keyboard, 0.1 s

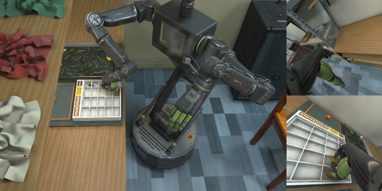R -135 1189 1026, -3 100 0, -96 -3 27, 7, tips 18 31 106, 18 63 108, 6 43 69, -9 41 61, -21 40 55. L 182 846 616, 0 100 0, 72 0 69, 96, tips 15 12 123, 21 -106 124, 4 -106 125, -13 -107 122, -28 -104 102. Base. Camera 1231, 4 77 64, 100 -5 0

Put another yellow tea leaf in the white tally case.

R> f2 x3
